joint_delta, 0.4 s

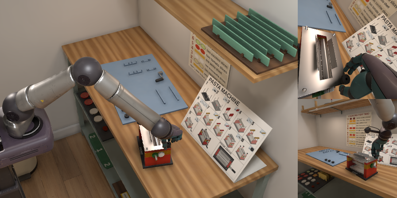R joints 34 57 2 79 52 42 -107, 598 -216 133, 0 0 -100, 82 57 0, 35, tips 15 22 124, 24 72 125, 6 72 125, -10 40 66, -21 39 60. Torso joints 842. Base. Camera 64 -1123 1290, 33 68 -65, 89 -45 -1

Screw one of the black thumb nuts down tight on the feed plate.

R496618514250305825346499t500499500i500500500m500500500r500500500l500500500 B500500500
